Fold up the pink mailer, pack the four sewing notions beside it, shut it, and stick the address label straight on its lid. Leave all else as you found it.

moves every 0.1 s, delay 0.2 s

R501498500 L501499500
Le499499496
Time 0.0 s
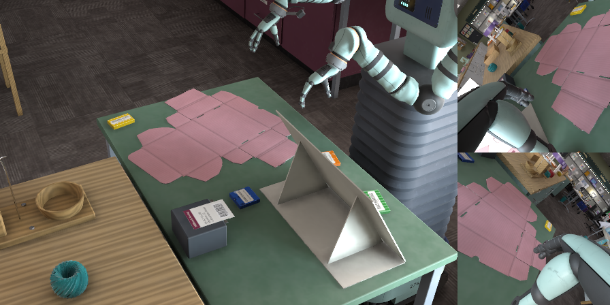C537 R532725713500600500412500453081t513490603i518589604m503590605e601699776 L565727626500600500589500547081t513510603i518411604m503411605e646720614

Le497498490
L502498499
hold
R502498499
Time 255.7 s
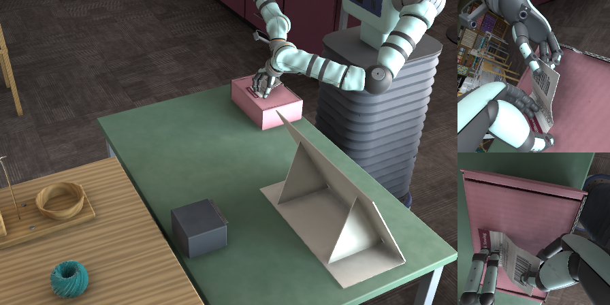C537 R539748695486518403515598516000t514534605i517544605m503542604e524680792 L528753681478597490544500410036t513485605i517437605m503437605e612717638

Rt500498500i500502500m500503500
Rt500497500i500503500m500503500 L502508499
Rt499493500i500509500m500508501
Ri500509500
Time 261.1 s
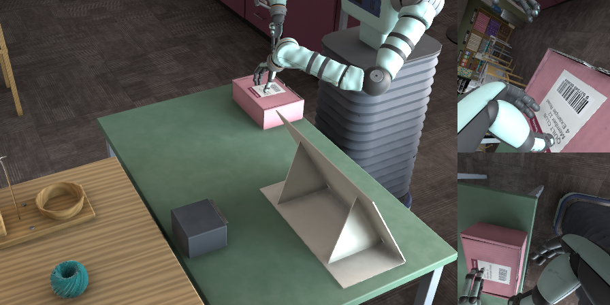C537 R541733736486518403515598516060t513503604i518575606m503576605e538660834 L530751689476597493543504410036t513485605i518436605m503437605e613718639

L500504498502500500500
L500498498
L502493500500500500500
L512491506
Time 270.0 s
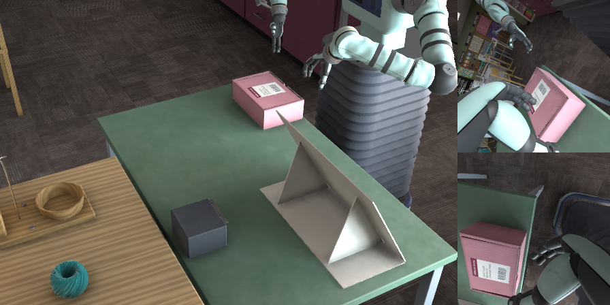C537 R542733736486518403515598516060t513503604i518575606m503576605e538660834 L568726654477597494543505410065t512500605i518421605m503422605e653703615

hold
hold
hold
hold
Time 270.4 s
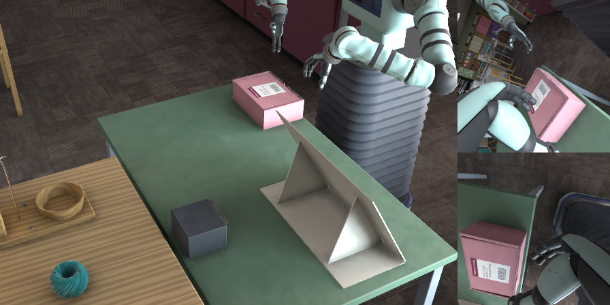C537 R542733736486518403515598516060t513503604i518575606m503576605e538660834 L568726654477597494543505410065t512500605i518421605m503422605e653703615

hold
hold
hold
hold
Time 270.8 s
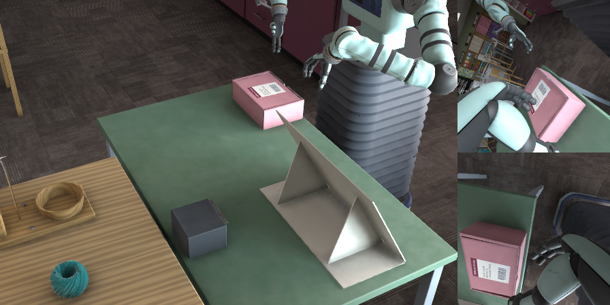C537 R542733736486518403515598516060t513503604i518575606m503576605e538660834 L568726654477597494543505410065t512500605i518421605m503422605e653703615

done
